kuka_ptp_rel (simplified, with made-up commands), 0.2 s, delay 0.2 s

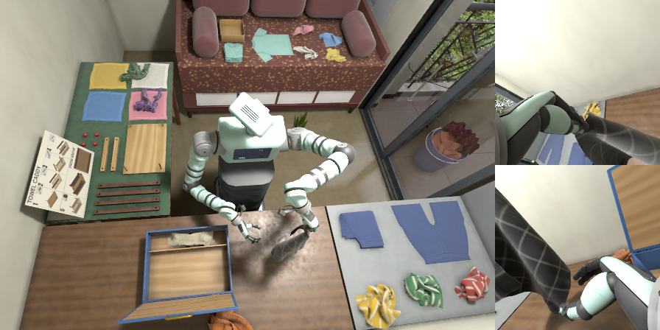R joints 19 21 -30 118 35 -50 93, 461 12 191, 14 92 -37, 99 -14 2, 44, tips 13 11 104, 18 68 105, 4 68 105. L joints 136 55 -98 95 128 -124 143, 524 168 502, 13 12 -98, -73 -67 -17, 0, tips 8 -38 105, 17 -34 103, 8 -46 109. Torso joints 260. Base. Camera 760 -206 1580, -44 13 -89, 10 99 9

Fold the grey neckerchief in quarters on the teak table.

R: PTP_REL {A1 -0.17, A2 -0.04, A3 0.04, A4 0.04, A5 -0.15, A6 0.41, A7 -0.03}
R: GRIP(44.5)
L: PTP_REL {A1 0.19, A2 -0.31, A3 -0.23, A4 -0.36, A5 0.34, A6 -0.15, A7 0.27}
L: GRIP(0.3)
